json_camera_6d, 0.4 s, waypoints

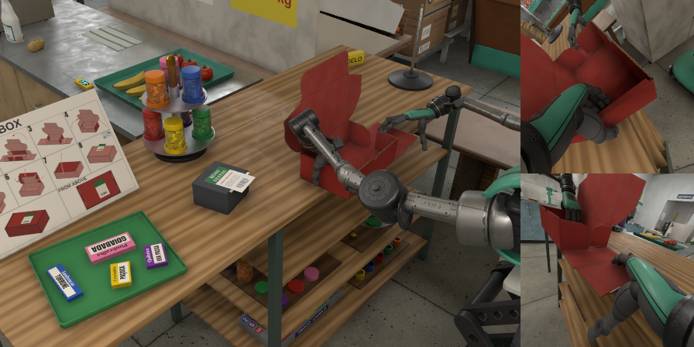R 470 -103 1787, -36 92 13, -93 -34 -14, 96, tips 15 -27 114, 21 121 114, 4 127 113, -12 129 107, -29 119 91. L 179 12 1555, -8 87 49, -68 31 -66, 47, tips 15 -17 124, 22 -80 125, 4 -79 125, -12 -74 121, -27 -76 110. Base. Camera 1820, -1 -82 -58
{"right": {"position": [0.470, -0.103, 1.787], "rotation": [0.081, 0.173, -0.981, -0.929, -0.343, -0.138], "gripper": 0.096, "thumb": [0.015, -0.027, 0.114], "index": [0.021, 0.121, 0.114], "middle": [0.004, 0.127, 0.113], "ring": [-0.012, 0.129, 0.107], "little": [-0.029, 0.119, 0.091]}, "left": {"position": [0.179, 0.012, 1.555], "rotation": [0.725, 0.387, -0.570, -0.685, 0.313, -0.658], "gripper": 0.047, "thumb": [0.015, -0.017, 0.124], "index": [0.022, -0.080, 0.125], "middle": [0.004, -0.079, 0.125], "ring": [-0.012, -0.074, 0.121], "little": [-0.027, -0.076, 0.110]}, "base": [0.000, 0.000, 0.000]}

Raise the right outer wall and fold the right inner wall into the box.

{"right": {"position": [0.493, -0.086, 1.774], "rotation": [0.078, 0.162, -0.984, -0.939, -0.321, -0.127], "gripper": 0.096, "thumb": [0.015, -0.028, 0.113], "index": [0.021, 0.122, 0.114], "middle": [0.004, 0.117, 0.117], "ring": [-0.014, 0.117, 0.115], "little": [-0.029, 0.119, 0.091]}, "left": {"position": [0.178, 0.017, 1.559], "rotation": [0.724, 0.389, -0.569, -0.684, 0.300, -0.665], "gripper": 0.046, "thumb": [0.015, -0.018, 0.124], "index": [0.021, -0.078, 0.125], "middle": [0.004, -0.079, 0.125], "ring": [-0.012, -0.074, 0.121], "little": [-0.027, -0.076, 0.110]}, "base": [0.000, 0.000, -0.001]}
